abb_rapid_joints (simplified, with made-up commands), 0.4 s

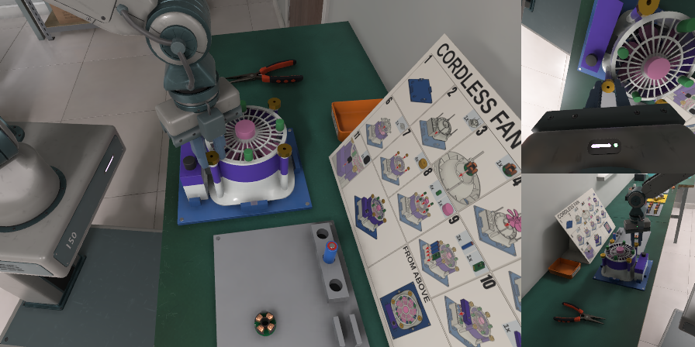R joints 30 12 38 117 -9 54 -118, 465 24 124, 0 0 -100, 76 65 0, 22. Torso joints 365. Camera 605 -336 542, -10 61 -78, 99 10 -5
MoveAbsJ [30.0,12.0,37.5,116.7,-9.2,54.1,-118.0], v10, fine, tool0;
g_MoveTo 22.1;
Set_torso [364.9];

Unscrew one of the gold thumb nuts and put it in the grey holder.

MoveAbsJ [35.5,13.2,44.0,116.7,-11.6,54.4,-159.4], v80, fine, tool0;
g_MoveTo 0.0;
